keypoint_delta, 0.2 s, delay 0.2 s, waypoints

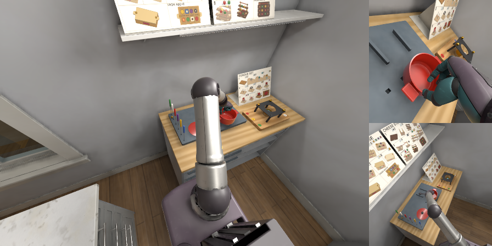R 300 674 698, 4 100 -1, 76 -2 65, 9, tips 15 30 124, 15 63 125, 6 44 74, -10 40 66, -22 39 59. Base. Camera 832, 0 76 65, 100 0 0

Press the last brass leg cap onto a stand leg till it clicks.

R363476504546497486539492504t500498500i500502500m500500500r500500499l500500500 B500500500
